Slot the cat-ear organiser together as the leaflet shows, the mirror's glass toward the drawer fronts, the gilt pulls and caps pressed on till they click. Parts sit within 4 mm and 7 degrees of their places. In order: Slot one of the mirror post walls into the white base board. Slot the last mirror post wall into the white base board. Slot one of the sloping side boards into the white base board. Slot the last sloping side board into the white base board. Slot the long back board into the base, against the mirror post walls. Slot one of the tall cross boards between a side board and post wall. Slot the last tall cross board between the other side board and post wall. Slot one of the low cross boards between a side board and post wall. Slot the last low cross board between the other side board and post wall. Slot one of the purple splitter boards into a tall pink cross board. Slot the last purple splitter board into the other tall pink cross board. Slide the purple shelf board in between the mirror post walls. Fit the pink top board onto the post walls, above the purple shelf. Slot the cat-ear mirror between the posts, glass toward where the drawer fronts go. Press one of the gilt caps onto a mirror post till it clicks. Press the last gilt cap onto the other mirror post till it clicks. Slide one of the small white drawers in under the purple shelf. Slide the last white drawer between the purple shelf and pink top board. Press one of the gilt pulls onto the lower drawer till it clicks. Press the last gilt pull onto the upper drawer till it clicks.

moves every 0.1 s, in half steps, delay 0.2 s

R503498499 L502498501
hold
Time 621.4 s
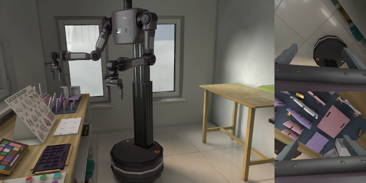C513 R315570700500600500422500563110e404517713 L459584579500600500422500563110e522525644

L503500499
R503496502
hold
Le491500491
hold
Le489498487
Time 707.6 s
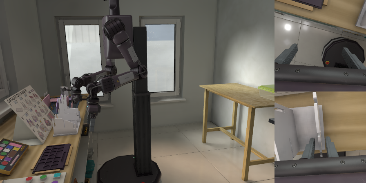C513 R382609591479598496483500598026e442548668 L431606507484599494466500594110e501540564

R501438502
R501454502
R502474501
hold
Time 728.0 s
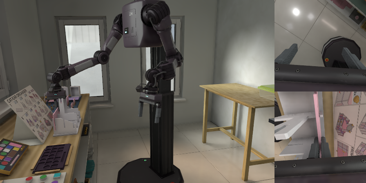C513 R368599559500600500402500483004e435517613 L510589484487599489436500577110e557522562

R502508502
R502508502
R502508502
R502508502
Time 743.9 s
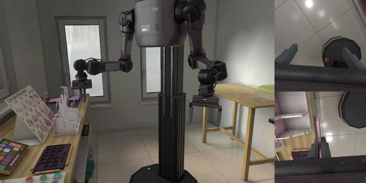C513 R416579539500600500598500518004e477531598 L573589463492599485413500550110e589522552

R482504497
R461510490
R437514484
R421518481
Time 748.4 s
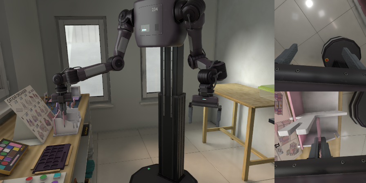C513 R387597533500600500598500518004e464525571 L572588463492599485413500550110e589522552

R502502501
hold
hold
hold
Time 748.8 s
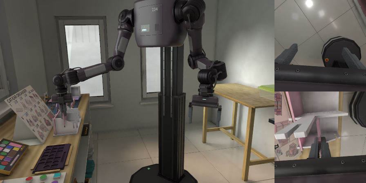C513 R387598533500600500598500517004e465525570 L572588463492599485413500550110e589522552

hold
R499500502
hold
R502500501
R502502501
R502504501
hold
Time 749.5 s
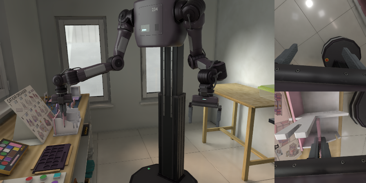C513 R387598533500600500598500517004e464525570 L572588463492599485413500550110e589522552

R502502501
R501504503
R501508503
R502508501
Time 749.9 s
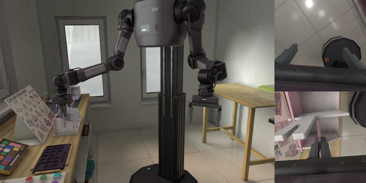C513 R387599533500600500598500517004e464525570 L572588463492599485413500550110e589522552

R502508501
R502510501
R502510501
R502508501
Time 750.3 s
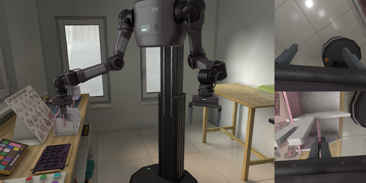C513 R387601533500600500598500517004e464524569 L572588463492599485413500550110e589522552

R502508501
R502510501
R501510503
R501510503
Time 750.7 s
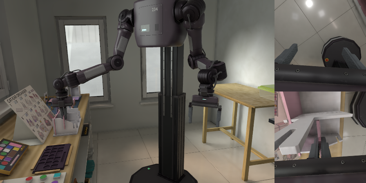C513 R387604533500600500598500517004e464524568 L572588463492599485413500550110e589522552

R502510501
R502508501
R502508501
R500508500
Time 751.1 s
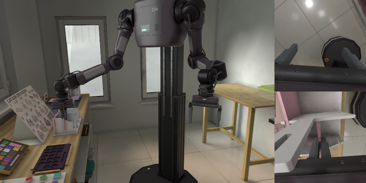C513 R387606533500600500598500517004e463524568 L572588463492599485413500550110e589522552

R500510500
R501510503
R501508503
R501508503
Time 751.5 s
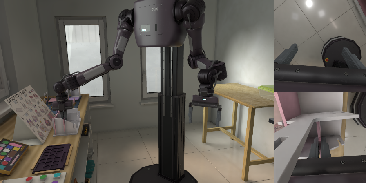C513 R387609533500600500598500517004e463523567 L572588463492599485413500550110e589522552

R501506503
R502504501
R502502501
R502502501
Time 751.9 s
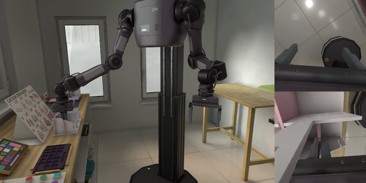C513 R387611533500600500598500517004e462523566 L572588463492599485413500550110e589522552

hold
hold
R502500501500500500522
hold
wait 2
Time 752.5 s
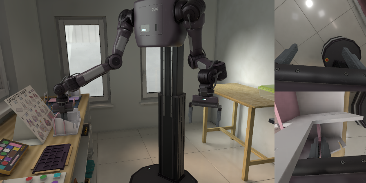C513 R387611533500600500598500517004e462523566 L572588463492599485413500550110e589522552

hold
hold
R499488502
R501468503
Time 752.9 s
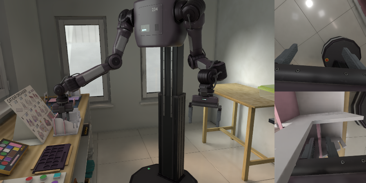C513 R387611533500600500598500517026e462523566 L572588463492599485413500550110e589522552

R501444503
R501420503
R502420505500492500500
R505450513500474500500
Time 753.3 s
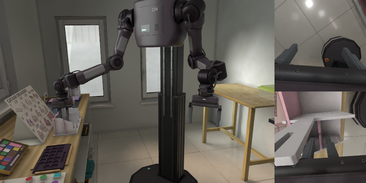C513 R386603533500600500598500517026e464524568 L572588463492599485413500550110e589522552

R506478522500458500500
R507492525501448498500
R508498527501442498500
R507498529500440500500
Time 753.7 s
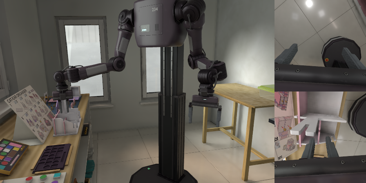C513 R388593537500600500590500544026e466527576 L572588463492599485413500550110e589522552

R507498529500440500500
R508500527500440500500
R508500527500440500500
R510500528500440500500
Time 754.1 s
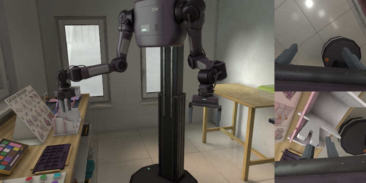C513 R389593543499600500560500580026e470529581 L572588463492599485413500550110e589522552

R508498527500440500500
R508500527500442500500
R507500529500442500500
R509500530500440500500
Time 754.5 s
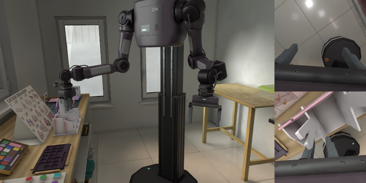C513 R390593548499600500524500597026e472530585 L572588463492599485413500550110e589522552

R510498528500440500500
R508498527500440500500
R508498527500440500500
R510500528500440500500
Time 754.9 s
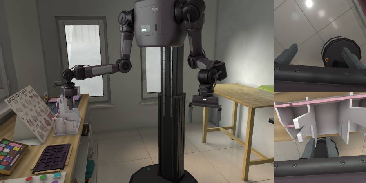C513 R392593555499600500473500596026e476531589 L572588463492599485413500550110e589522552

R508500527500440500500
R508500527501442498500
R508498527501442498500
R508498527500440500500
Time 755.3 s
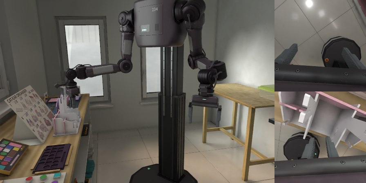C513 R393593560499600500437500578026e478531590 L572588463492599485413500550110e589522552

R510500528500440500500
R510500528500440500500
R508498527500440500500
R508498527500442500500
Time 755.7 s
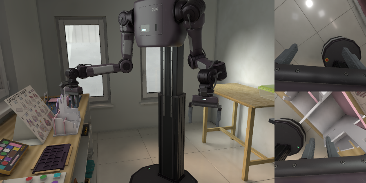C513 R395593567500600500407500536026e479531592 L572588463492599485413500550110e589522552

R508500527500442500500
R508500527500440500500e490498509
R508498527500444500500e488498508
R507498525500452500500
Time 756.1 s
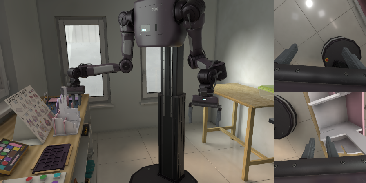C513 R397593573499600500400500491026e478531594 L572588463492599485413500550110e589522552

R506500516500466500500
R503498508500484500500
R502498501
hold
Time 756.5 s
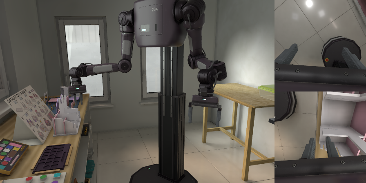C513 R397593576499600500406499465026e477531595 L572588463492599485413500550110e589522552

hold
hold
hold
B498496499
B495487496
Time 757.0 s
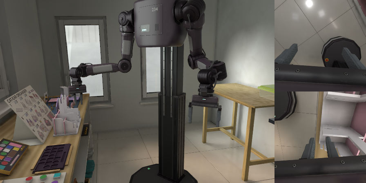C513 R397593576499600500406500465026e477531595 L572588463492599485413500550110e589522552

B490477492
B486468489
B483460487
B480453485
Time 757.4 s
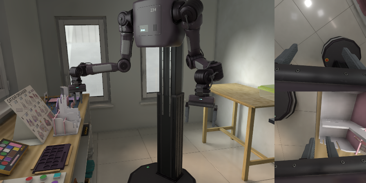C513 R393593587499600501405499467026e474531605 L566589470491599486414500551110e584522560

B477448483
B475445482
B475443481
B475442480
